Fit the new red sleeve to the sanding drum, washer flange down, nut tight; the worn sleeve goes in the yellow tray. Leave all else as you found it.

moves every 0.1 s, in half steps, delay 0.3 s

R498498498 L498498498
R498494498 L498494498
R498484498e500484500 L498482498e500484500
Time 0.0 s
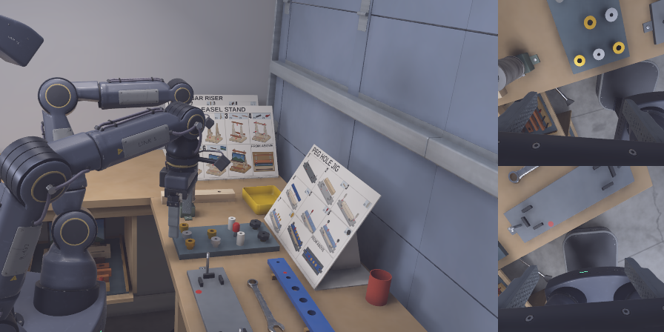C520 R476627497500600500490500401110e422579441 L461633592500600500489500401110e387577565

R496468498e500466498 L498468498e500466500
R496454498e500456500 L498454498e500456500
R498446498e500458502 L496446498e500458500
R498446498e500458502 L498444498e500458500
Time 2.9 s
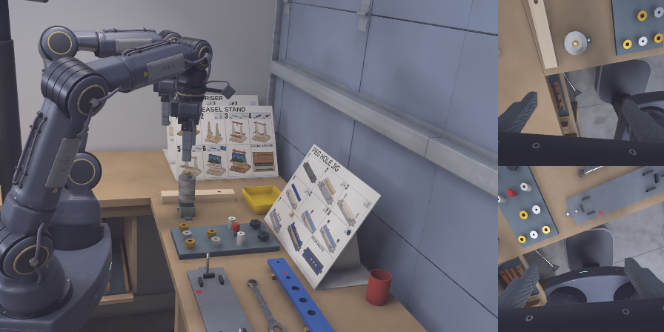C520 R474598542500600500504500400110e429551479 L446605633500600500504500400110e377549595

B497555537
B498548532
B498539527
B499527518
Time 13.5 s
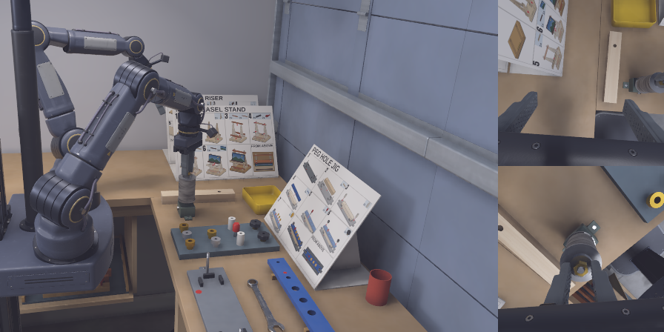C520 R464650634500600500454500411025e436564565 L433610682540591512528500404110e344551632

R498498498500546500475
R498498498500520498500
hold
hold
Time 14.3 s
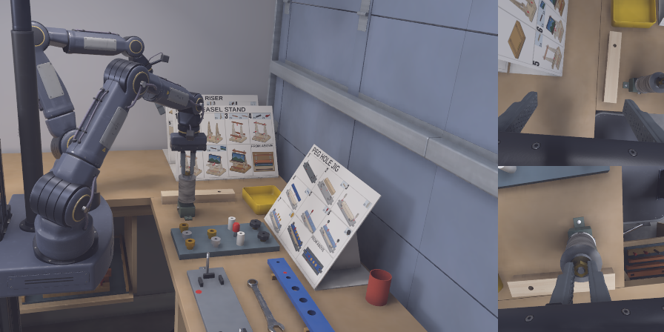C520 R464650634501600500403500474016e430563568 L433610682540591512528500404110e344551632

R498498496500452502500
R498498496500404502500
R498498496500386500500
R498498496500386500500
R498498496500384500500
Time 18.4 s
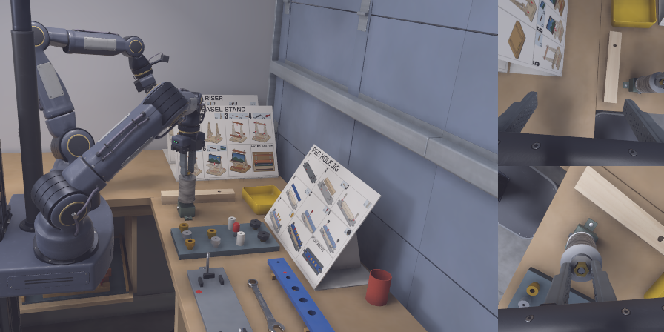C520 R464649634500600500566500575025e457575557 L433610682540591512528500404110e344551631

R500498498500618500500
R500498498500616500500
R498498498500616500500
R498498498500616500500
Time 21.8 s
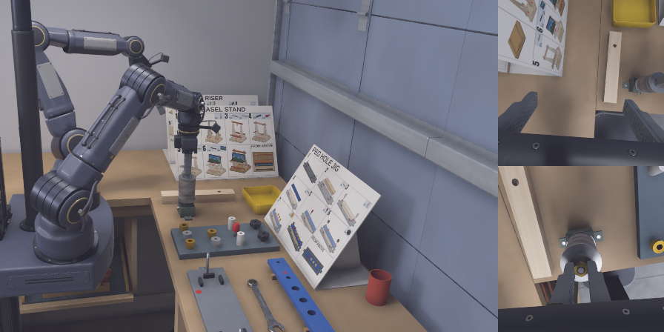C520 R464649634500600500531500405016e443566562 L433610682540591512528500404110e344551631

R498500496500384500500
R498500496500384500500
R498500496500384500500
R498500496500384500500
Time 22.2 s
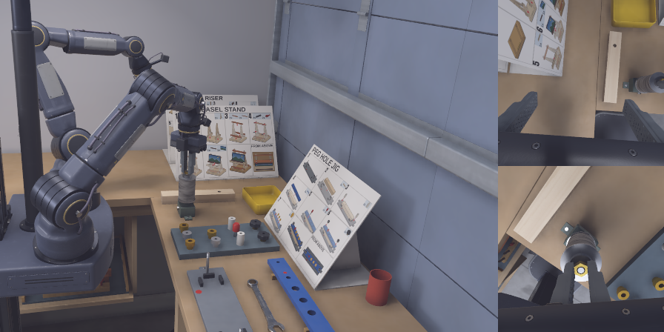C520 R464649634500600501592500461016e449569559 L433610682540591512528500404110e344551631

R498500496500386500500
R498500496500384498500e528524495
R498500496500384498500
R498500496500382500500
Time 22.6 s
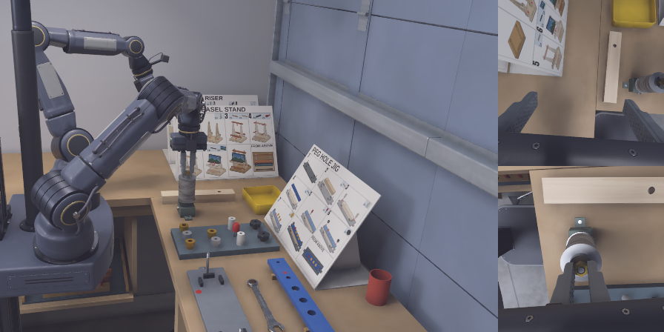C520 R464649634500600501590500544016e454573558 L433610682540591512528500404110e344551631

R498500496500384500500
R498500496500382500500
R498500496500384500500
R498500496500392500500
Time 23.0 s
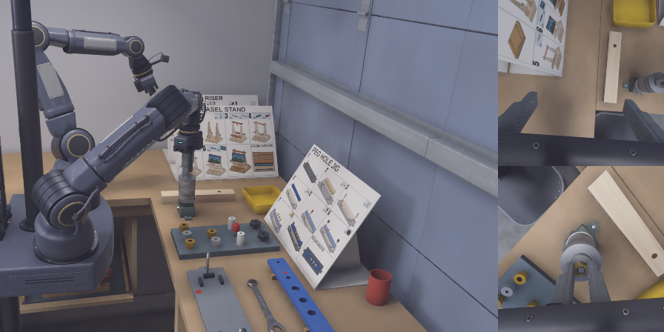C520 R464649634500600500526500596016e460577556 L433610682540591512528500404110e344551631

R498500496500422500500e516520499
R498500496500454500510
R498500496500480500509
hold
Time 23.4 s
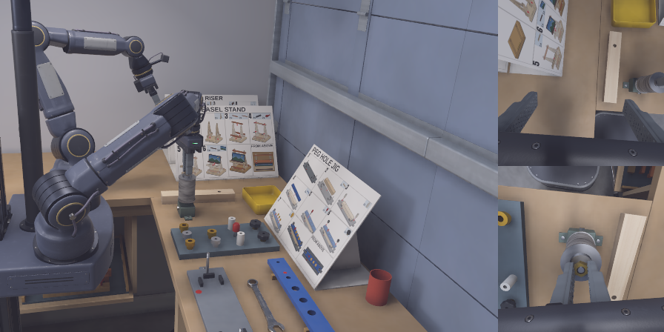C520 R464649634500600500445500584016e463582556 L433610682540591512528500404110e344551631

hold
hold
hold
R498498498500508500500
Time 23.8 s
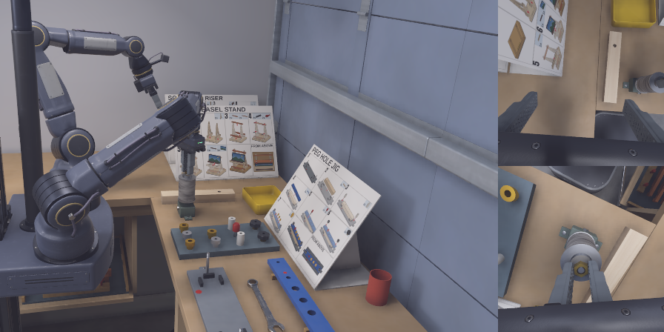C520 R464649634500600500429500570025e465583555 L433610682540591512528500404110e344551631

R498498498500548500500
R498498498500592500500
R498498498500614500500
R498498498500614500500e482482505
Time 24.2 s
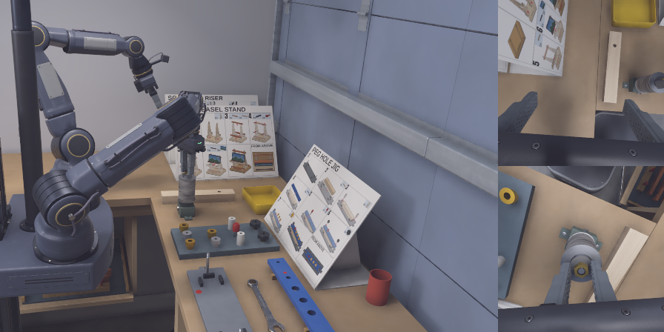C520 R464649634500600500433500574025e465583555 L433610682540591512528500404110e344551631

R500498498500614500500
R500498498500618500500
R500498498500620500500
R498498498500618500500
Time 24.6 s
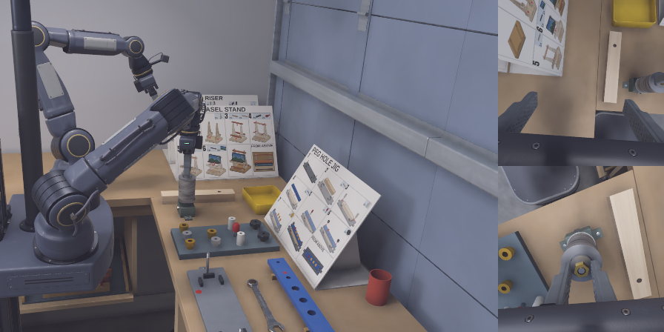C520 R464649634500600500507500600025e461579556 L433610682540591512528500404110e344551631

R498498496500614500500
R498498496500614500500e480482505
R498498496500618500500
R498498498500616500500
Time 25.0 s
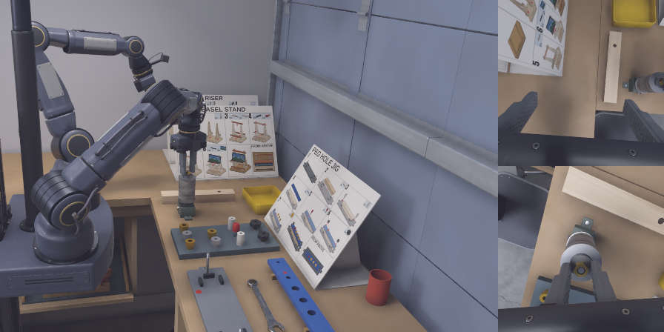C520 R464649634500600500580500559025e456574557 L433610682540591512528500404110e344551631

R498498498500614500500
R498498498500614500500
R500498498500616500500
R500498498500616500500
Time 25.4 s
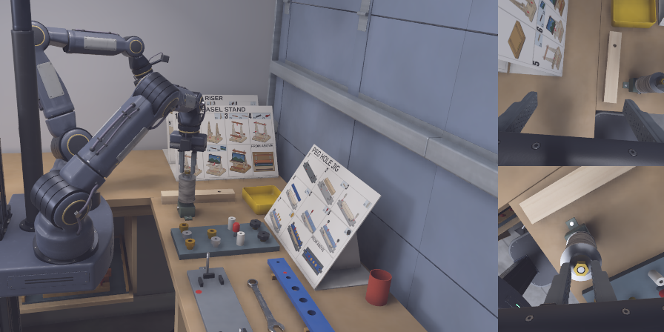C520 R464649634500600500597500477025e451570559 L433610682540591512528500404110e344551632

R498498496500614500500e476490509
R498498496500618500500
R498498496500614500500
R498498498500618500500
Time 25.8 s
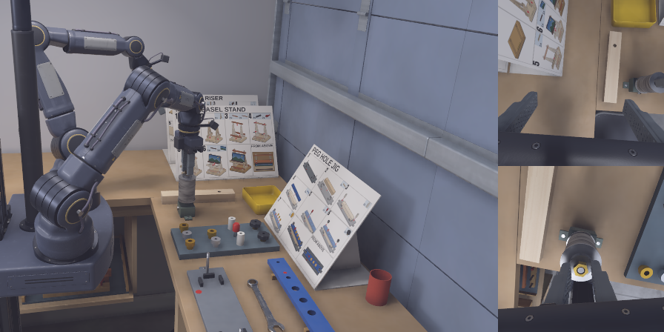C520 R464649634500600500547500412025e445567562 L433610682540591512528500404110e344551632

R498498498500618500500
R500498498500614498500
R500498498500616498500
R498500496502610500500
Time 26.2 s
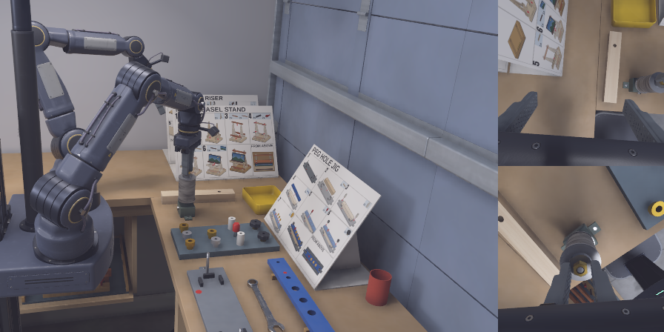C520 R464649634499600500464500407025e439565564 L433610682540591512528500404110e344551632

R498500496502580500500
R498498496500546500475
R498498498500520500500
hold
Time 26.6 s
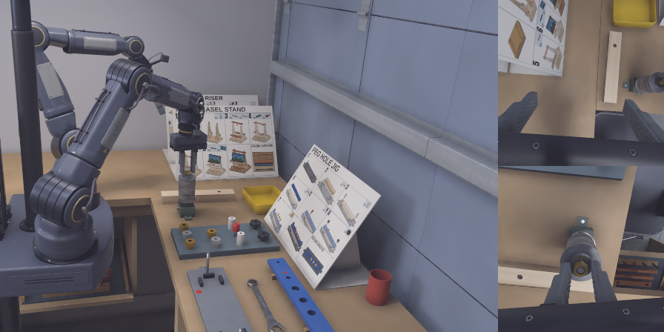C520 R464649634500600500408500461025e432563567 L433610682540591512528500404110e344551632

hold
hold
hold
hold
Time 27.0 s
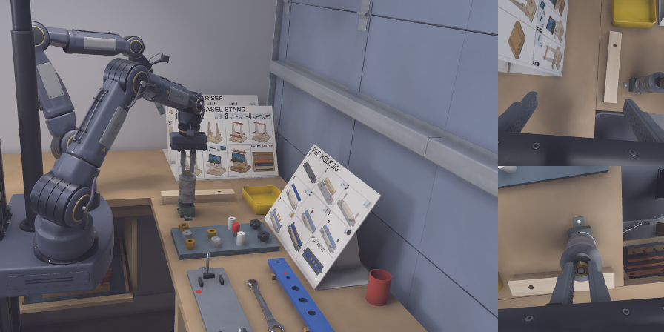C520 R464649634500600500403500474016e430563568 L433610682540591512528500404110e344551632

hold
R498498498500454500500
R498498498500406500500e531504485
R498498496500388500500
R498498496500386500500
R498498496500386500500
R498498496500388500500
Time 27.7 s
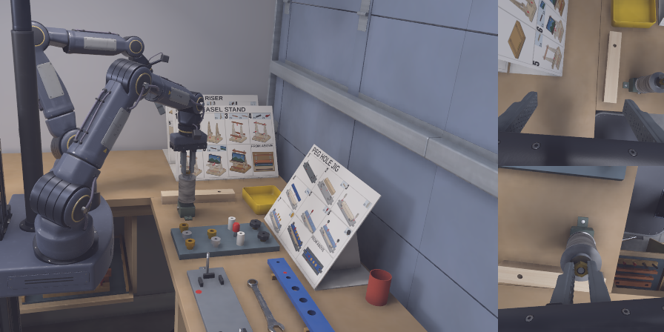C520 R464649634500600500417500444016e433563566 L433610682540591512528500404110e344551631

R498498496500388500500
R498498496500384500500
R498498496500386500500
R498498496500386500500
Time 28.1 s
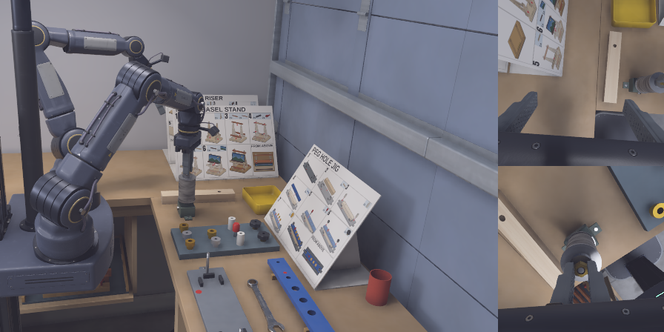C520 R464649634500600500485500401016e440565563 L433610682540591512528500404110e344551631

R498498496500388500500e532518489
R498498496500386500500
R498498496500386500500
R498498496500388500500
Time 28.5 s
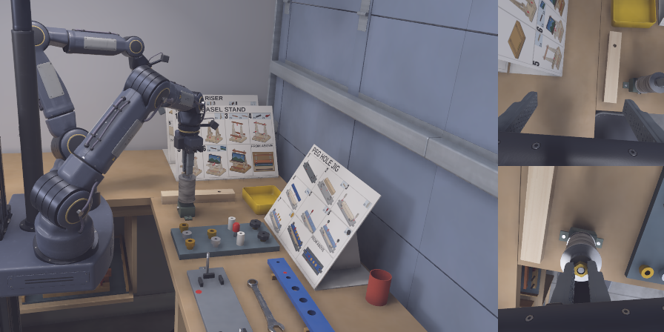C520 R464649634500600501564500423016e445567561 L433610682540591512528500404110e344551631

R498498496500386498500
R498498496500386498500
R498498496500388500500
R498498496500388500500e528524495
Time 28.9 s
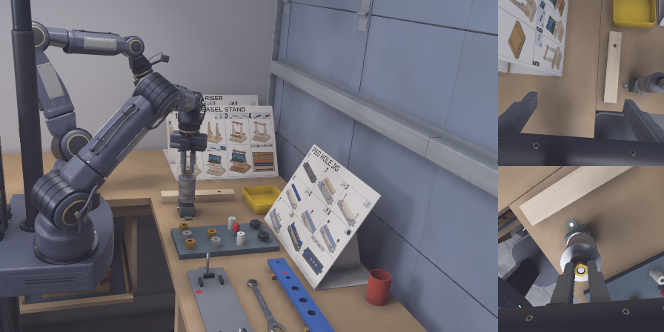C520 R464649634500600501600500496016e451571558 L433610682540591512528500404110e344551631

R498498496500386500500
R498498496500396500500
R498496496500430498500
R500494496
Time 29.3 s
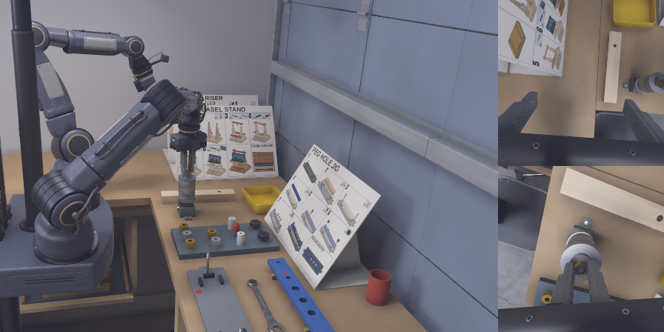C520 R464649634500600500569500572016e457575557 L433610682540591512528500404110e344551631

R498494496500496500500
hold
hold
R500484498
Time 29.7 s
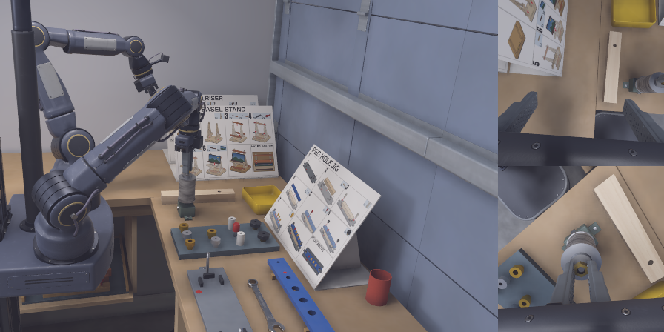C520 R464648634500600500526500597016e459577556 L433610682540591512528500404110e344551631

R506470496
R527468485
R555476474
R583486465
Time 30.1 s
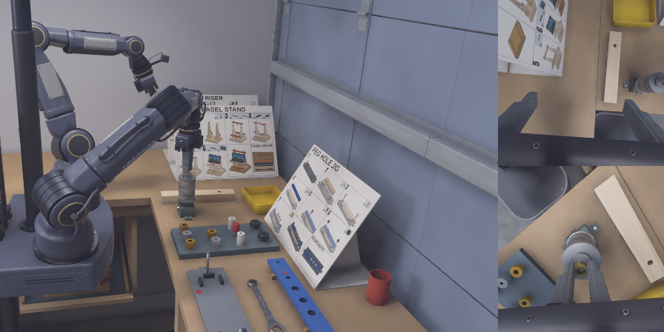C520 R464646634500600500526500597016e459576556 L433610682540591512528500404110e344551631

R595500461
R581528465
R559554474
R528578487e528534495
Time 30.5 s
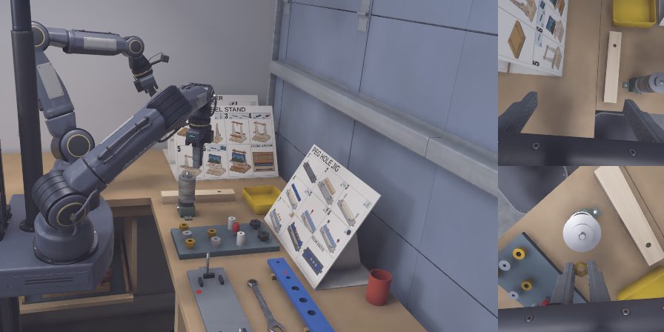C520 R475642629500600500526500597016e461577552 L433610682540591512528500404110e344551632

R510596494e528538501
R500606498e524540507
R498600498e520540511
R498594498e518540511
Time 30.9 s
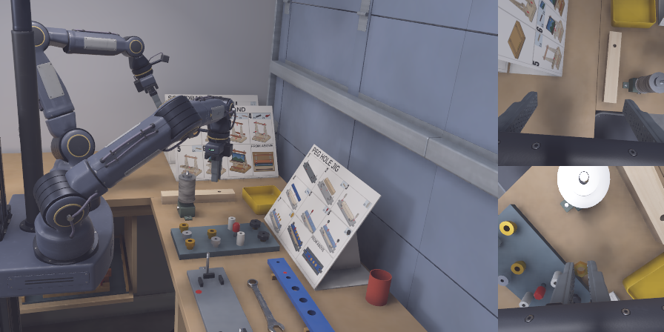C520 R488652624500600500526500597016e467582550 L433610682540591512528500404110e344551631

R498582498e516536511
R498562498
R498538498
R500524498
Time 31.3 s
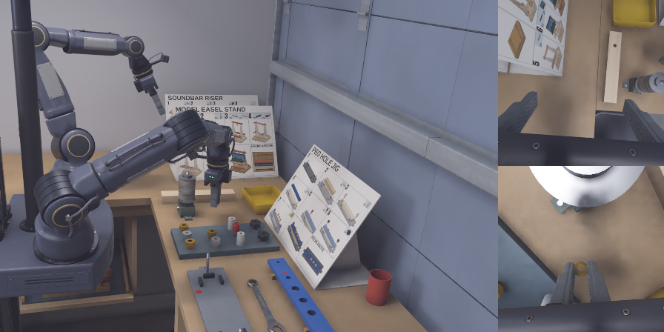C520 R488674624500600500526500597016e471591552 L433610682540591512528500404110e344551631

R500516498
hold
R498502498
hold
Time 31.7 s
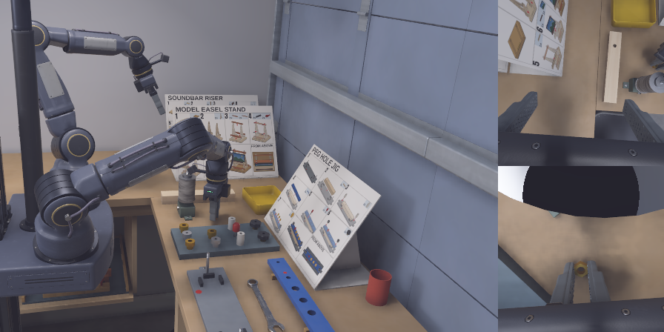C520 R488685624500600500526500597016e473596553 L433610682540591512528500404110e344551631

hold
R498500498500500500514
hold
hold
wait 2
